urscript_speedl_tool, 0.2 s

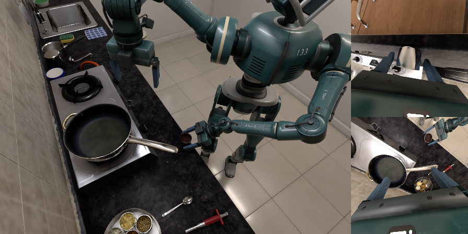R -108 382 426, 0 100 0, 97 0 -25, 110. L 65 791 454, -82 57 -4, 5 0 -100, 77. Camera 819, 2 80 60, 100 -2 0

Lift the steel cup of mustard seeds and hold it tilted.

speedl(in_tool([0.000, 0.000, 0.000, 0.00, 0.00, 0.00]), a=5) # right
rq_move(0) # right
speedl(in_tool([-0.001, 0.001, 0.002, 0.01, 0.00, 0.01]), a=5) # left
rq_move(151) # left
